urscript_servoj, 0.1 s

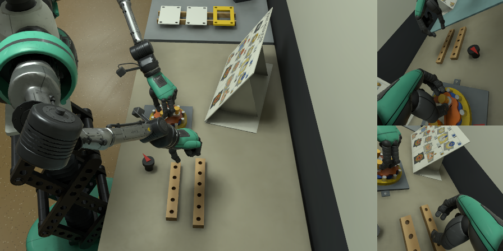R joints -3 109 -29 133 40 -21 56, 359 -299 129, 3 1 -100, 94 35 3, 30, tips 15 24 124, 23 69 125, 6 70 125, -10 40 66, -22 39 60. L joints 84 33 -113 114 49 -34 36, 354 -53 85, 2 -3 -100, -41 91 -3, 24, tips 15 -28 124, 24 -66 125, 6 -66 124, -10 -40 60, -22 -39 55. Torso joints 363. Base. Camera 141 -1041 1051, 21 67 -72, 95 -30 0
servoj([-0.0566, 1.8948, -0.5078, 2.3211, 0.7007, -0.3639, 0.9719]) # right
rq_move(175) # right
set_thumb([0.015, 0.024, 0.124]) # right
set_index([0.023, 0.069, 0.125]) # right
set_middle([0.006, 0.070, 0.125]) # right
set_ring([-0.010, 0.040, 0.066]) # right
set_little([-0.022, 0.039, 0.060]) # right
servoj([1.4691, 0.5678, -1.9635, 1.9975, 0.8541, -0.5955, 0.6285]) # left
rq_move(192) # left
set_thumb([0.015, -0.028, 0.124]) # left
set_index([0.024, -0.066, 0.125]) # left
set_middle([0.006, -0.066, 0.124]) # left
set_ring([-0.010, -0.040, 0.060]) # left
set_little([-0.022, -0.039, 0.055]) # left
set_torso([0.363])
set_base([0.000, 0.000, 0.0000])

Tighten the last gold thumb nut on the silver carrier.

servoj([-0.0549, 1.8962, -0.5099, 2.3216, 0.7001, -0.3626, 0.9731]) # right
rq_move(176) # right
set_middle([0.006, 0.069, 0.125]) # right
set_ring([-0.010, 0.040, 0.065]) # right
set_little([-0.021, 0.040, 0.059]) # right
servoj([1.3013, 0.5596, -1.8337, 2.0718, 0.5246, -0.9353, 1.0929]) # left
rq_move(188) # left
set_thumb([0.015, -0.026, 0.124]) # left
set_index([0.024, -0.067, 0.126]) # left
set_middle([0.006, -0.067, 0.125]) # left
set_ring([-0.010, -0.040, 0.062]) # left
set_little([-0.022, -0.040, 0.057]) # left
set_base([0.000, 0.000, 0.0001])
